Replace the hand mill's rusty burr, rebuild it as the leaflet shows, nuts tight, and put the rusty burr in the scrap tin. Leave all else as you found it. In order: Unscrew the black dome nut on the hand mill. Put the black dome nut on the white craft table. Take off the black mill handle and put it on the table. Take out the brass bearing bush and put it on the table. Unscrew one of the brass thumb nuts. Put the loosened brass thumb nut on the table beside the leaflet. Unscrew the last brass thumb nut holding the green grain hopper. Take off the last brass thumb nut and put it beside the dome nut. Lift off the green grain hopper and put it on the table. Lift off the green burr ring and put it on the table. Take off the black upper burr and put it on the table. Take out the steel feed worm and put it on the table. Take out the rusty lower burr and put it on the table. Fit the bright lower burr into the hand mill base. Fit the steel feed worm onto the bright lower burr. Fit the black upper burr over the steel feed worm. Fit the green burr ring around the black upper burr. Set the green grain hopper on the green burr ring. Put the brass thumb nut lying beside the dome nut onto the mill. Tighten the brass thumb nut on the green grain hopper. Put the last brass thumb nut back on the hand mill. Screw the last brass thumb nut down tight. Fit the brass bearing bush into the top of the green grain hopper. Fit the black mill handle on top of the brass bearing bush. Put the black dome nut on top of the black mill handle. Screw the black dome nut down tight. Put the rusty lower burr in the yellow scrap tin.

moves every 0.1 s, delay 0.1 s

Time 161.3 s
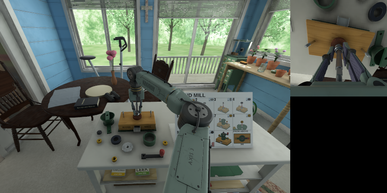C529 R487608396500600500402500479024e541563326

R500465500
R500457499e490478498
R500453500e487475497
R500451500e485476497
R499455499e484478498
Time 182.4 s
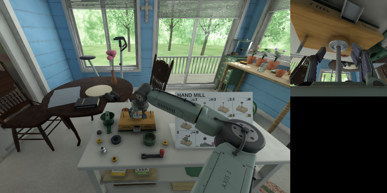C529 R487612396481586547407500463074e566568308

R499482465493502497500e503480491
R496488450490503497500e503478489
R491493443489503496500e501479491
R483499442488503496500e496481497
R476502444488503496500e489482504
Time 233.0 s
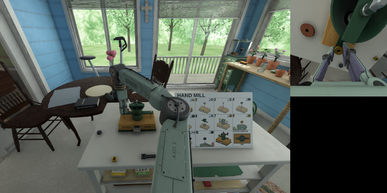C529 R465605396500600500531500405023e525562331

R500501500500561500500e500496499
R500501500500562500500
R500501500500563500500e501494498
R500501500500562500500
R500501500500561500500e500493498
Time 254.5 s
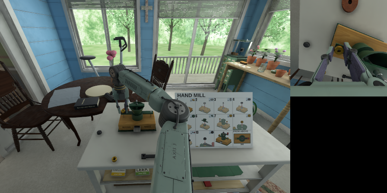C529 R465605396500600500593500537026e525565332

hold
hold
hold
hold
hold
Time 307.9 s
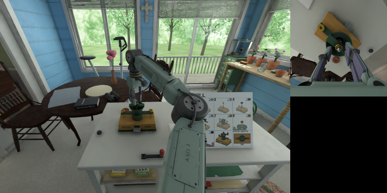C529 R487586396500600500427500432038e535555326

R509499456500483500500e539498479
R511515447500481501500e550499470
R511526444499480501500e549505469
R510533445499480501500e544514472
R510537447499480501500e539511470
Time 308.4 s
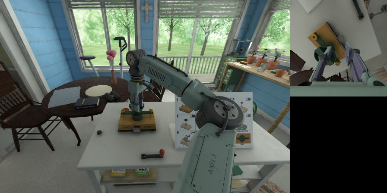C529 R491586375500600502450501413038e554553314

R510540449498480501500e535510470
R510542450498480500500e532518473
R508545452498480501500e529528477
R508547456499480501500e525530478
R506543464499482501500
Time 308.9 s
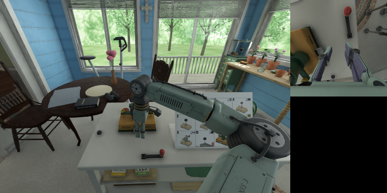C529 R496607349499600501483501401038e572561300

R504534476499487500500
R502523488499492500500
R501511495
hold
hold
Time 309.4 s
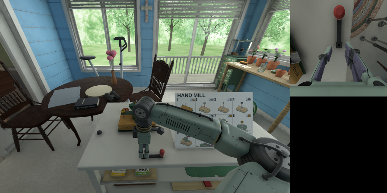C529 R498622338498600500503500400038e578572294

hold
hold
R500508500
R500516500
R500519500500499501500
R500516500
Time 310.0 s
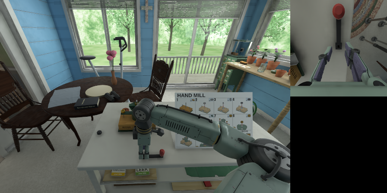C529 R498625338498600500503500400038e578573295

R500513500500500500500e500503500
R500510500
R500506500
hold
hold
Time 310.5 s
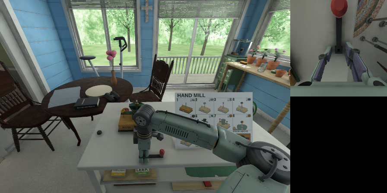C529 R498631338498600500504500400038e578576294

hold
R500500500500500500462
hold
hold
hold
hold
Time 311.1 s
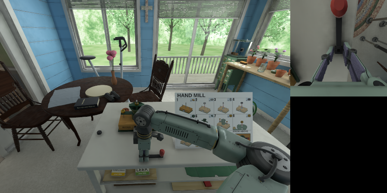C529 R498631338498600500504500400023e578576294

hold
hold
hold
hold
hold
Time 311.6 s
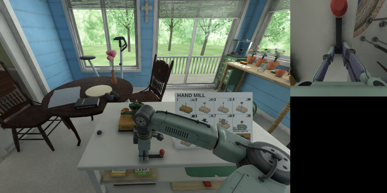C529 R498631338498600500504500400021e578576294

R500493501
R500482504
R498469512
R496459524e487479515
R493456534e480473521
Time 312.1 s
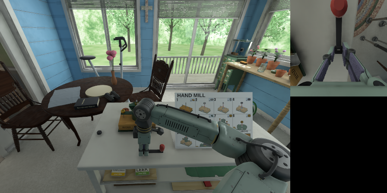C529 R498622341497600500504500400021e577573295

R492457539500500499500
R492459542
R492460544
R491461545501500499500e470478523
R491463545e468479522
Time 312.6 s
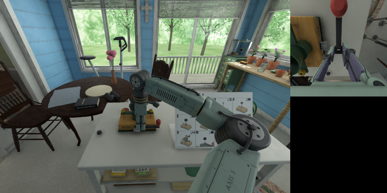C529 R494601362498600499504499400021e565562307

R491464546e464480523
R491465548501500499500e460482523
R491469548e456483522
R491473547e453486521
R493481541e458490518
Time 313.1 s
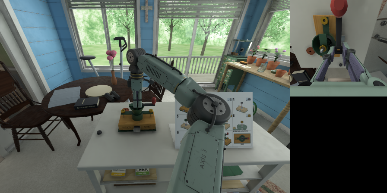C529 R489583386499600498504499400021e546552319

R495495529
R498503517502500498500
R500504508
hold
R500500500500500500500
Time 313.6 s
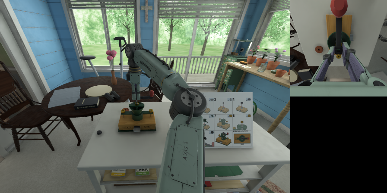C529 R487581397500600500504500400021e532550325

hold
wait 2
R500504499
R500509498
R500511499
R500509500
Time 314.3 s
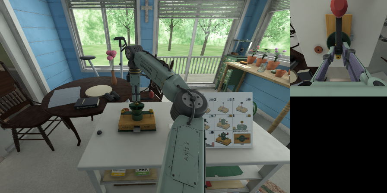C529 R487583396500600500504500400021e533551325

R500508500
R500509500
R500509500
R500509500
hold
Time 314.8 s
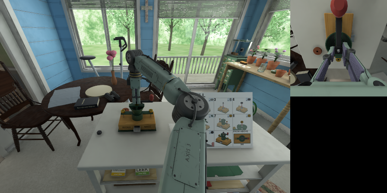C529 R487588396500600500504500400021e535554325

hold
hold
R500501500500500500520
hold
hold
hold
